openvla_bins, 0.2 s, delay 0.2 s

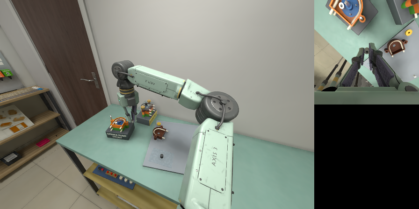R -132 72 545, 0 86 51, 84 -28 47, 11. Base. Camera 1314, 0 -86 -52

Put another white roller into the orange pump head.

98 117 146 128 110 116 18 128 128 128
